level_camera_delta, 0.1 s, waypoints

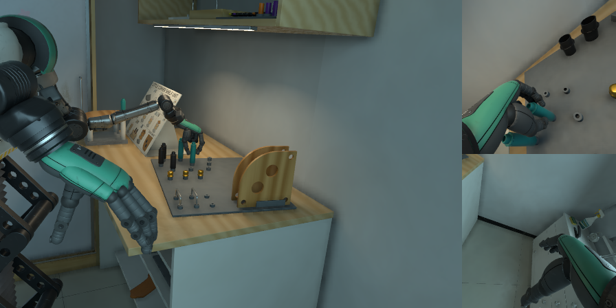R -151 268 460, 0 100 0, 99 0 12, 96, tips 15 -12 123, 21 106 124, 4 106 125, -13 107 122, -28 104 102. L -115 434 1444, 4 100 3, -89 5 -46, 19, tips 15 -30 124, 24 -64 125, 6 -64 125, -10 -40 66, -21 -39 60. Base. Camera 1303, 2 29 96, 100 -8 0

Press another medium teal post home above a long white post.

R500501501 L500499500500500500482t500498500i500505500m500505500r500500500l501500499 B500500500
